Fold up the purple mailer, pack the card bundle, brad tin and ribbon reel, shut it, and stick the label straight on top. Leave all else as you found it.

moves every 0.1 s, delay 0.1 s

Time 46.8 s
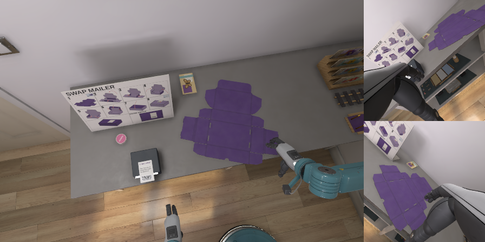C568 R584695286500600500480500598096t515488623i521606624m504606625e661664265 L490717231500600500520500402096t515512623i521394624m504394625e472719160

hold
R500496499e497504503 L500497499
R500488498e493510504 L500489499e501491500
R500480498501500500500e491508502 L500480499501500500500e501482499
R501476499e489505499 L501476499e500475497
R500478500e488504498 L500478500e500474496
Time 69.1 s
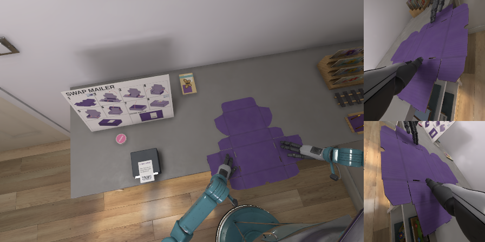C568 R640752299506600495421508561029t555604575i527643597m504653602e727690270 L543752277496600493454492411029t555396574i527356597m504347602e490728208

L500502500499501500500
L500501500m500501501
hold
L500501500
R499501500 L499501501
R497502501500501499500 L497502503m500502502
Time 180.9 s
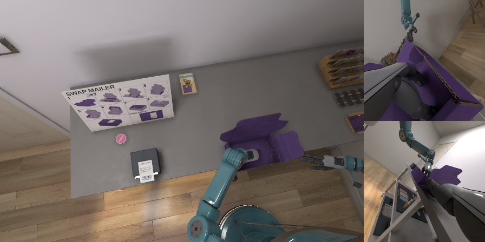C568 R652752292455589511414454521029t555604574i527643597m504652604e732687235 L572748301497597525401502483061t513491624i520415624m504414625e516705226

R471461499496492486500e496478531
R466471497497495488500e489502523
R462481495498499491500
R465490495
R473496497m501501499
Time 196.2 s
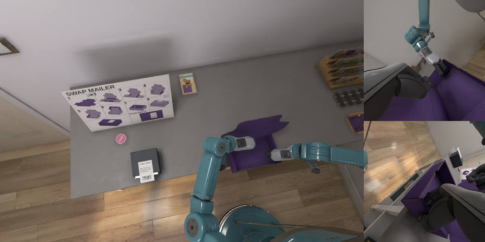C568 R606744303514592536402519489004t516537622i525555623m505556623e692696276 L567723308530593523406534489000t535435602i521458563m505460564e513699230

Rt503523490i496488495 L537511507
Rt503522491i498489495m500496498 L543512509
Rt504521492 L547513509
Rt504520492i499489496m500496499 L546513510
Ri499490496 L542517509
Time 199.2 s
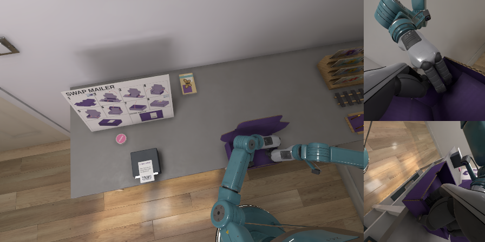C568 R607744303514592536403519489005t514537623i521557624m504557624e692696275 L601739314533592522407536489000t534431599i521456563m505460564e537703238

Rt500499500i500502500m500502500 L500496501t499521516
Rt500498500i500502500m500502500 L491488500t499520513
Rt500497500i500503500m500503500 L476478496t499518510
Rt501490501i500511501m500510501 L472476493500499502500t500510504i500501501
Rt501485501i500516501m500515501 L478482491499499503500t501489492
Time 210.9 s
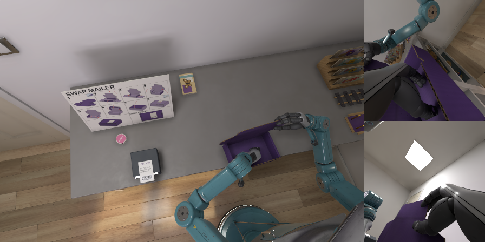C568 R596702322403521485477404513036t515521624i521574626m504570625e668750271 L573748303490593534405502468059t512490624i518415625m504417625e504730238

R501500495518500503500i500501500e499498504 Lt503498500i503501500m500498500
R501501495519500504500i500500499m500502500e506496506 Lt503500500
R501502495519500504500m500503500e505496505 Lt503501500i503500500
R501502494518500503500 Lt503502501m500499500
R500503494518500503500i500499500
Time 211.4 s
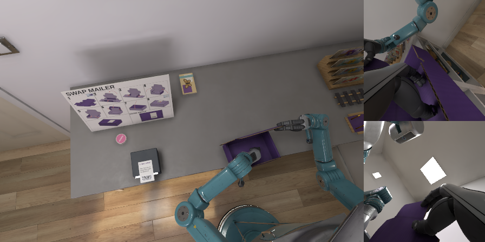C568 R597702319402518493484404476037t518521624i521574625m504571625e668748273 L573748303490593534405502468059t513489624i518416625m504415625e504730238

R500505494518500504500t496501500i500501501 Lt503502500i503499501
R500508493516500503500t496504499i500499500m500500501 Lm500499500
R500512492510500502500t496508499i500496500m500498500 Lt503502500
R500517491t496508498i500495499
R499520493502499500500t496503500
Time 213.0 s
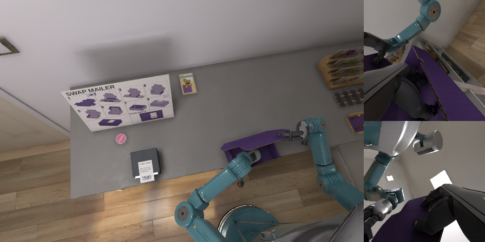C568 R599709314401516496487411457034t519524624i521573625m504573625e669751269 L573748302491593534405502468059t512489624i518415625m504414625e504730238

R523491516482500497500t496496500m501502500
R528497514482500497500t496497500
R528502511483501495500t497499500m500501500
R526503509485502494500t499500500
R521503507489505491500t501501500
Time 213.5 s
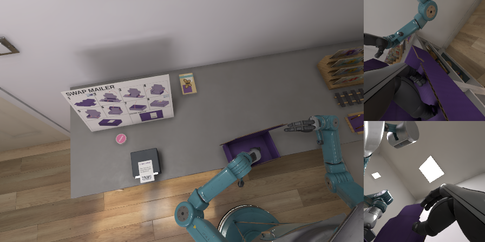C568 R612706320403521491480403486041t514518625i521574625m504575625e677749270 L573748302491593534405502468059t512489624i518416625m504414625e504730238

R515503505494507487500t501501500m500499500
R512503503497508484500
R511502503498508484500e534485499
R510502504498508484500e533483500
R510502504498508483500
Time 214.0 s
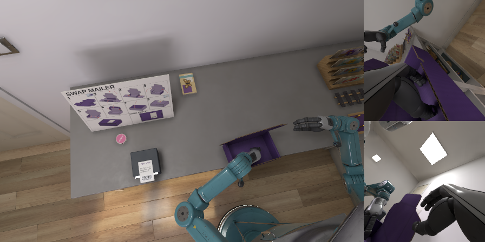C568 R620708322411545501455411500040t515519625i521574625m504574625e693744268 L573748302491593534405502468059t512489624i518416625m504414625e504730238

R510502503498509483500
R510502503498509484500
R510502504498508484500
R510503504498508484500
R506509509498507486500
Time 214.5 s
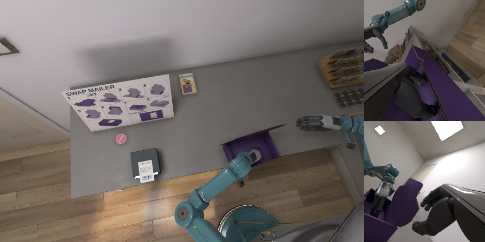C568 R626710324427568510433427511040t515519625i521574625m504574625e708733268 L573748302491593534405502468059t512489624i518416625m504414625e504730238

R500518515499505490500
R490525518499502495500
R481527517500501498500
R476520511
R476510503
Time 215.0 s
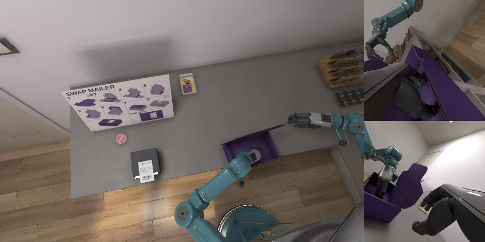C568 R622721331440579514423438518040t515519625i521574625m504574625e708730272 L573748302491593534405502468059t512489624i518416625m504414625e504730238

R484503494
R495501487
R503500484500497500500
R504500484500493500500
R502501484500490500500
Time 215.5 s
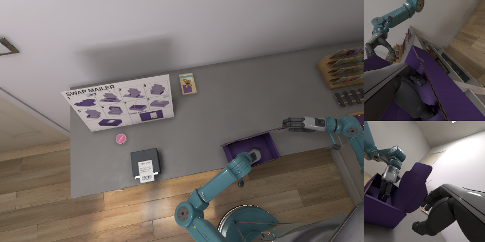C568 R618722327440579514423438517040t515519625i521574625m504574625e707732271 L573748302491593534405502468059t512489624i518416625m504414625e504730238

R498501485500489500500
R493501486499489500500i501500500
R489500487499489500500
R487500487500489500500
R485501486500489500500
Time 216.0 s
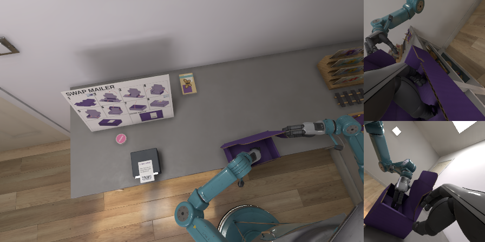C568 R615722318439579501421439501039t515519625i521573625m504574625e705733273 L573748302491593534405502468059t512489624i518416625m504414625e504730238

R484501487500489500500
R484501490500489500500i501503500
R484501495500491500500m500501500
R484501500500494500500i500501500
R485501504i499499500m500504501
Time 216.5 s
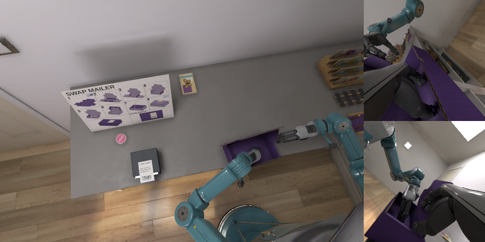C568 R608722312439579490422438487039t515519625i522575625m504572625e697734278 L573748303491593534405502468059t512489624i518416625m504414625e504730238

R486501506
R490501505
Rm500503500
hold
hold
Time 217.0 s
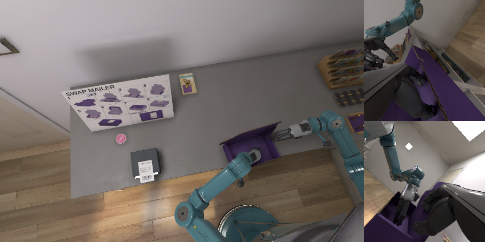C568 R602722313439579489423438485040t515519625i521574625m504575625e692734281 L573748302491593534405502468059t512489624i518416625m504414625e504730238

hold
hold
R500501502
R500501503m500501500
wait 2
R504498485t500499500i500501500m499501500
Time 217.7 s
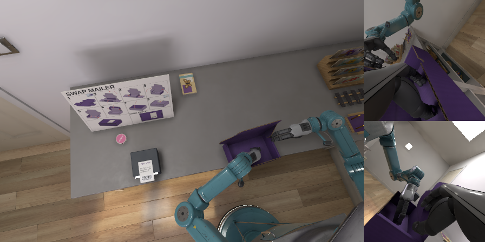C568 R603722314439579489423438485041t515519625i521574625m504576625e692734281 L573748302491593534405502468059t512489624i518416625m504414625e504730238

R507495471500499500500t500493500i500507500m499508500 L499510499
R500491475504494503500t500488500i500512500m500515500 L499500499
R491488487507490505500m500510500 L499488499
R492491494505493504500m500504500 L499477500
R497496497m500499500 L500470500t500502500i501499500
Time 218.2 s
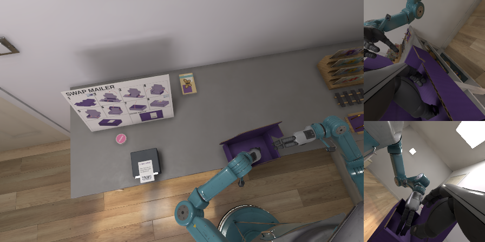C568 R602718305437577489426437476061t515510625i521584625m504587625e694735279 L573746302490594532405501468061t515491624i521414626m504414625e504729239

R499500499501500499500 L501473500500498500500
R499501501 L500484500
hold
hold
R500500500 L499496501500499500500
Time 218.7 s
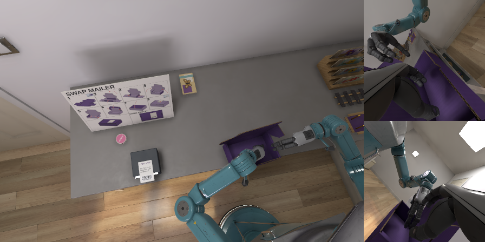C568 R601717304437577490427437473064t515507625i521586625m504587625e693734280 L573735302489594532406500466063t515492624i521414626m504414625e505724244

R499500499501500499500 L498489500500498500500
R497501499502501497500 L491475496500497496500
R496501499503502495500 L481464490499498491500
R494501498505503493500 L467464479498502482500
R493501498506504492500 L456471469498506475500
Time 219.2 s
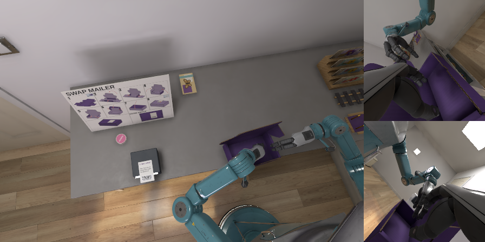C568 R600718304440580492424441473064t515507625i521586625m504587625e693733281 L569725300494595531407506463063t515492624i522414626m504414625e501720243

R491501498507505490500 L449477467499508470500
R490502498508505489500 L449479472499508468500e481518443
R490505499508505488500 L452479483498507467500
R489507500508505488500 L457480493497506468500
R488508501508505488500 L467483504493501469500
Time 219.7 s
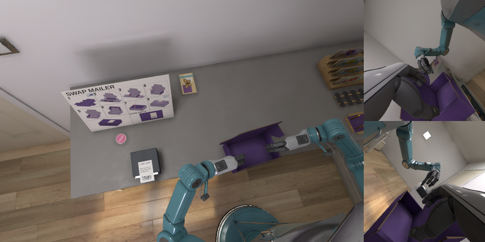C568 R596719303457590508412460473064t515507625i521586625m504587625e691727288 L546711286547584526419553474064t515492624i522414626m504414625e488727216

R487510502508506488500 L477488513488497471500
R487511503507506489500 L486491520483493473500
R487512504507506489500 L493493524479491475500
R488512504507505489500 L496494525478491475500
R490511503506505491500 L497494524479491475500
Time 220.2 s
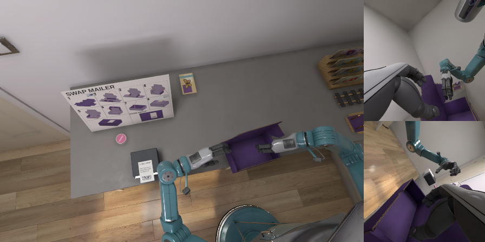C568 R590725306479595524404484479064t515507625i521586625m504587625e681722294 L536702293583554514458577453064t515492624i522414626m504414625e492733216

R492509502505504493500 L497494523480490477500
R493506502504503494500 L498495521481491479500
R495505502503502496500 L498496516485493483500
R496505501502501497500 L499498511490495489500
R498510500 L500499507496497495500e499499498
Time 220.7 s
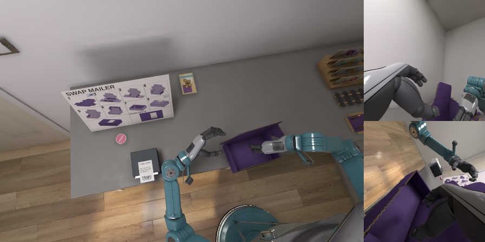C568 R587729307494594534401499485064t515507625i521586625m504587625e674720297 L535698304596522514497564423064t515492624i522414626m504414625e496736216

R499517500 L501500505
R501524500 L501500506500500500500
R501528500 L502501508
R500530500 L502501508
R500530500 L501501508
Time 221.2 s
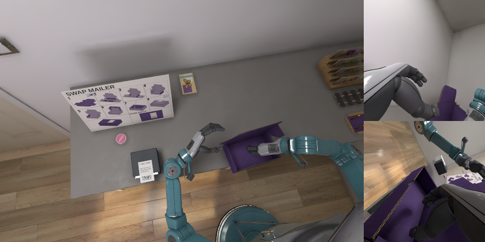C568 R586739307495594534401500485064t515507625i521586625m504587625e676725294 L536698308597518515501560420064t515492624i522414626m504414625e496736218

R500526500 L501501507
R500520500 L501501505
R501514500
R501513501499501498500i502502501
Ri502503501
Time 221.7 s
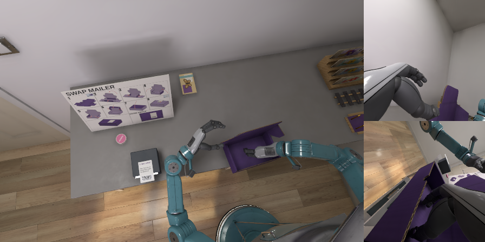C568 R586748307493593535401498485063t514507624i519584625m504587625e678729290 L536698310597518516501561421064t515492624i522414626m504414625e497735221

Rt502501500
Ri503504501
Rt503501500i503505501
Ri504505500 L499500502
L499501503
Rt503501500i504506500
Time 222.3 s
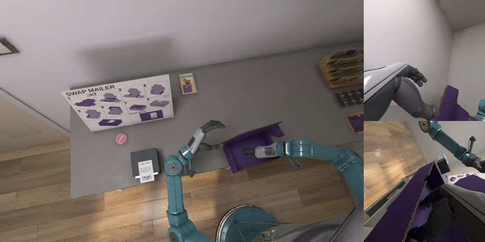C568 R586748307492594534401497486064t514507624i520584625m504587625e678730290 L536698311597518516501561420064t515492624i522414626m504414625e497735221

Ri504506501
Rt504502501i504506501 L499500501
hold
R501513501i504507500 L501501498t500494500i500505500m500506500
L506501493t500489500i500511500m500511500
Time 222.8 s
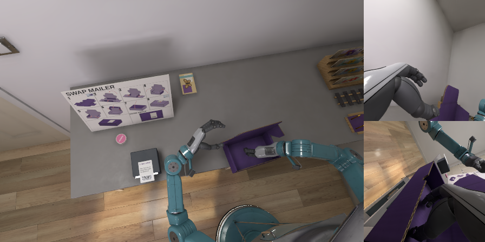C568 R586748307492594535401497486063t515507624i521585625m504587625e678730290 L536698311597518516501561420064t515492624i522414626m504414625e497735221

Ri504507500 L512502494t500488500i500512500m500512500
L516504500t500497500i500502500m500501500
Ri504507500 L519505505t501486498i499509499m500505499
Rt503500500 L520505507t500498500i500504500m500503500
Ri504508500 L520505508t500498500m500502500
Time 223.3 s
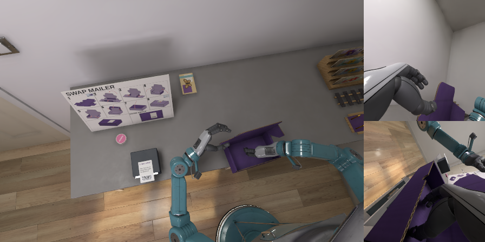C568 R586748307493594535401498486063t515508625i521585625m504587625e678729290 L542699309597519516501561420043t515482624i521423626m504424625e499738219

L520505508t501487497i500510498m500506499
L519505507t500501500i500499500m499500500
Rt503500500 L517505507502499500500
L513504506506499502500m500498501
Ri504509500 L506503504511500504500i500498500
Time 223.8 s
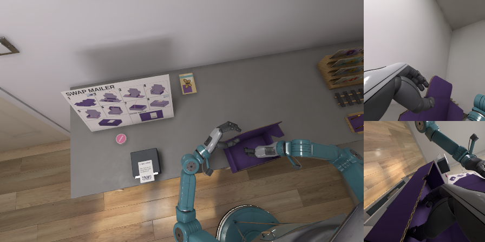C568 R586748307493594535401497486063t515508624i521585625m504587625e678729290 L554701312597518516502562421031t515475624i521430625m504428625e503740222

L501501502515500505500
Rt503499500 L500501501517500505500
L499501501518500505500
Ri503509500 L499501501518500505500e511502508
L500500500518500505500
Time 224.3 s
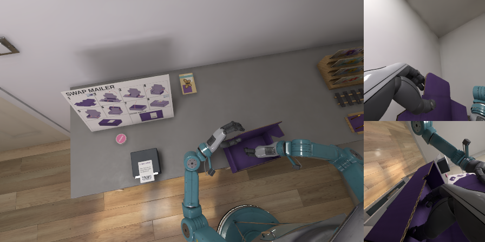C568 R586748307493594535401497486063t515508624i521585625m504587625e679729290 L556702313595521522496581441036t515478624i521428625m504428626e511744226

L500500499517500506500
Ri503510500 L500500499517500506500
L500500498518500506500
L500500498518500505500
Rt502498500 L500500498517501505500
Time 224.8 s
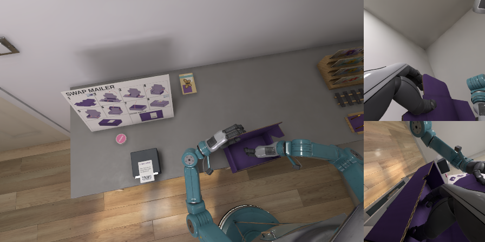C568 R586748307492594535401497486063t515508624i521586626m504587625e679729290 L556702312593522530487595471036t517479624i521427625m504428626e516744230

L500500498517501506500t497499500
L501501497518500506500t495499500
L501501497519500505500t494498500
Ri503511499 L501501498519501505500t492498500
L501502498518501506500t490497500
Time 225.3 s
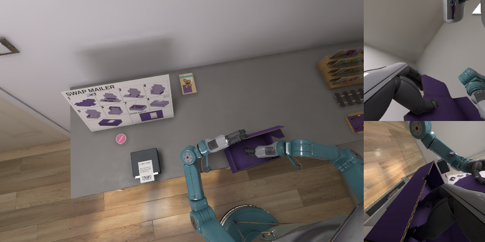C568 R586748307492594535401497486063t515508624i521585626m504587625e679729290 L557702310591520537478597502037t521480625i520427625m504428626e519744233

Rt503497501 L501503497519501506500t489497499e497495506
L501505496518501506500t487497499i502501501e492495503
L501507496517501505500t486497499e493496501
Ri504505500 L502511495513501504500t485499498
Rt502501500i501499501m500499500 L502516494t485500499i503501500
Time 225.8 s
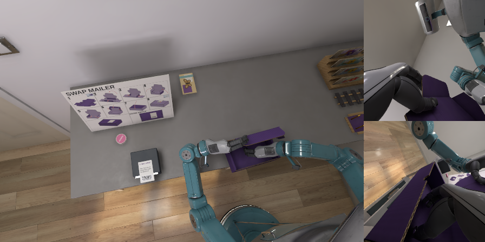C568 R586748307493594535401498486066t514508625i521591625m504587625e678729290 L557703308589515542469590532034t520477625i520427626m504428626e518743235

Rt501507500i500493501m500497500 L502519496t486502498i503501499
Rt502514499i500488500m500495499 L501520498502500502500t488506500i502502499
Rt503518498i500485500m500495499 L501516501t491509500i502504499
Rt503516499 L501511502t493511501i501506499
Rt503507500i501488500m501500500 Lt494512501i501508499
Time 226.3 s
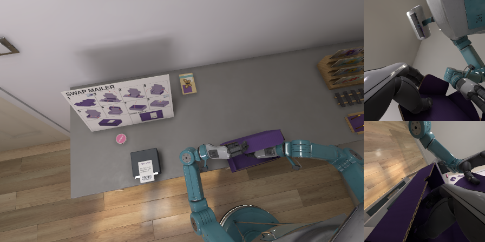C568 R585748307493594534401498485057t512514624i520590625m504582624e678730290 L558709304589514543468587538031t511471623i522423626m504428626e519745232

Rt503499501i501491501m500502501 Lt495512501i500508499
Rt503495501i502493501m500503501 Lt496511500i500509498
Rt503493501i502495501 Lt497510500i500509499
Rt503492500i502496500m500502500 Lt498509500i500509499
Rt503491501i502497500 Lt498508500i500509499
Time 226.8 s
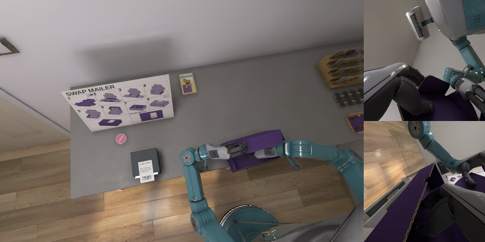C568 R585748307492594534401497485051t513519624i519587625m504584625e678730290 L558710304589514543468586539038t511479624i522425625m504428626e520746232

Lt499506500
Rt503491501m500501500 Lt502499500i499505499m500502499
Ri502498501 Lt503491499i499506499m500503499
L500504504501500501500t502490499
Rm500501500 L500505505505501502500t502495499i500505499m500501499
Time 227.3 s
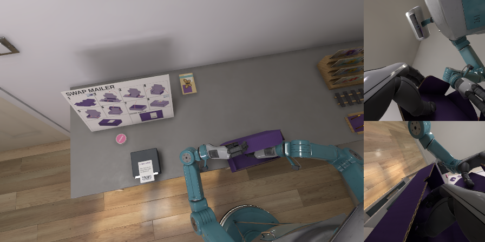C568 R585748307492594534401497485054t513517624i520587625m504585625e678730290 L558710304589514543468586539041t513482624i521425626m504428625e520745232

Rt503493500 L499507506507502503500t501503501i500502500m500499500
L499508506508502504500t500506501i500501500m500497500
L500507506506501503500t499507501
L500503505499500501500t497507501i501505500
L500498505492500499500t496508500i501506499
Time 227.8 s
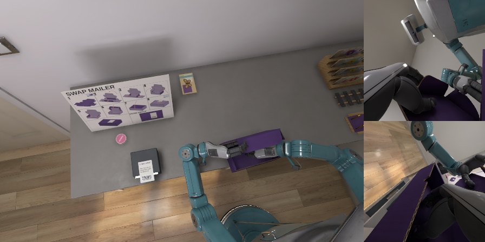C568 R585748307492594534401497485059t513513624i520588625m504586625e678730290 L558711306590511543466579551038t518476624i520421626m504425625e520743236

L499493506486500497500t496507500i501507499
L495489505482500496500t496505500i501507499
L487489504481500496500i501503500
L478492503481500495500t499494500i500503500m500502500
L471497501481500495500t501487498i499506499m500503499
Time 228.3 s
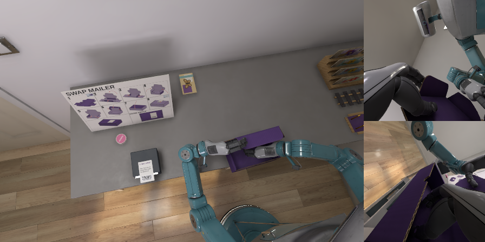C568 R586748307492594534401497485061t513511624i520588625m504586625e678730290 L556706307590517539470591530044t515484625i521425625m504425625e518743234

L469501498482500495500t501483497i499509498m500504499e480496487
L470503497483499497500t500492498i500505499m500502499
L475504496484497500500t499508501i500496501m500498501
L481503497487495506500
L485502498489493511500
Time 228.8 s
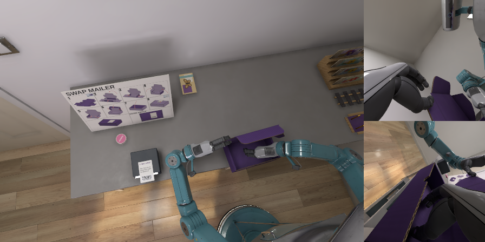C568 R585748307492594534401497485063t513509624i520588625m504586625e678730290 L541706305591524535475597498028t516472623i521430625m504428624e508741228

L488502498490492513500
L489503498491492513500
L489503499491492514500
L489502499491491514500
L489502499490491514500
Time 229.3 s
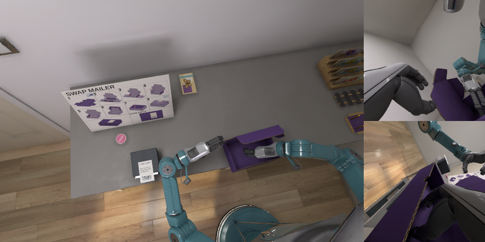C568 R585748307492594534401497485063t513509624i520588625m504586625e678730290 L534708304579547540458588479039t515481624i521426625m504426625e497735220

L489502500490492514500
L489503500491492514500
L490507502492492512500
L492514509493494510500
L497522517495496507500
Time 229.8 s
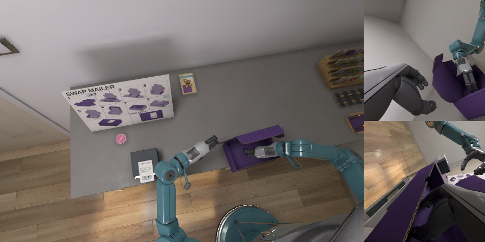C568 R585748307492594534401497485063t513509624i520588625m504586625e678730290 L527710303554574540441567455039t515481624i521426625m504426625e487726214

L505526523
L513525524
L519515518
L519506508e503502505
L512501496
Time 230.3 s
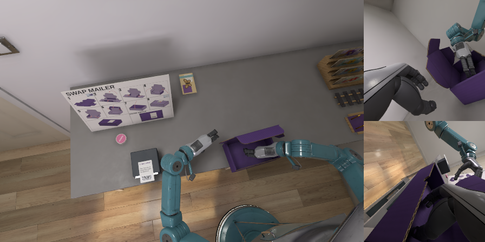C568 R585748307492594534401497485063t513509624i520588625m504586625e678730290 L531721313548579539439562450039t515481624i521426625m504426625e491728221

L505501488500502500500
L503501486500506500500
L505501486500509500500
L507501487500510500500
L511501489500511500500
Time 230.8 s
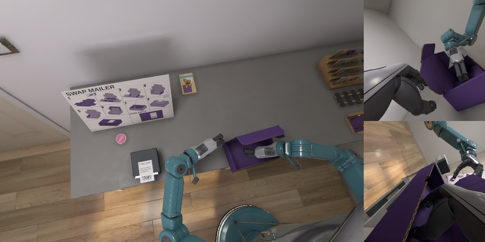C568 R585748307492594534401497485063t513509624i520588625m504586625e678730290 L535721307550579535435561455039t515481624i521426625m504426625e490728218

L514501493500511499500i501499500
L517501495499511499500
L519501495499511500500
L521501495500511500500i501497500
L522501496500511500500i502494501
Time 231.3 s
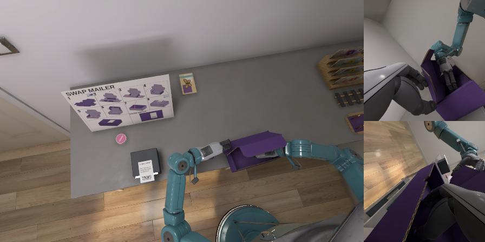C568 R585748307492594534401497485063t513509624i520588625m504586625e678730290 L543721302556579525428562468038t515481624i520430625m504426625e492729222

L521502499499511500500i502490502
L520503505499508500500i503486503
Ri501503500 L517503509499505500500i503483503
L515502511i502483502
L512502511500501501500i501483502m500497501
